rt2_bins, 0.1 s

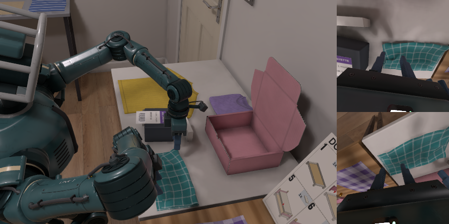R 387 -109 77, 40 -1 -92, 16 99 6, 42. L 486 52 85, 0 -1 -100, -17 -99 1, 41. Base. Camera 249 -710 830, 20 76 -61, 97 -23 3

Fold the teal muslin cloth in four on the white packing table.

0 132 127 128 128 132 128 158 124 129 128 128 125 129 159 128 128 128
